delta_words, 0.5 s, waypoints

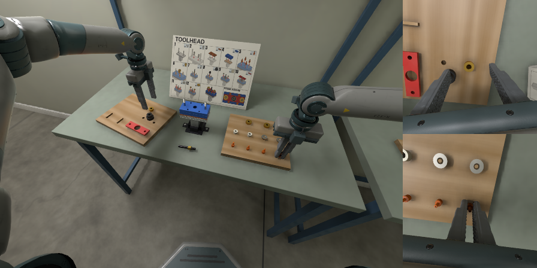R 300 519 344, 0 100 0, 96 0 -27, 11. L -245 475 614, 0 100 0, 26 1 96, 76. Base. Head 2 49. Camera 1400, 0 76 65, 100 0 0

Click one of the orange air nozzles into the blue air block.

R left 1 up 61 tipaway 0 close 11
